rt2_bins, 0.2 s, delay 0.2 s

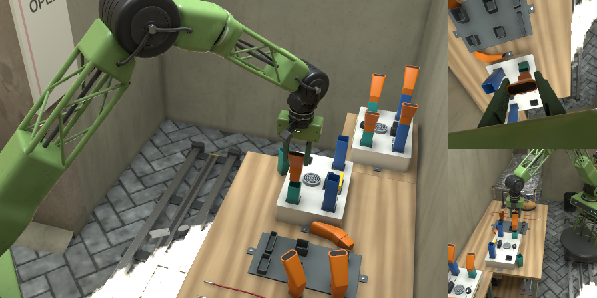R 923 1 222, -1 0 -100, -69 72 0, 45. Base. Camera 239 -874 1049, 38 72 -58, 89 -46 1

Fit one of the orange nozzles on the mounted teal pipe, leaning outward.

0 129 128 115 128 128 128 167 128 128 128
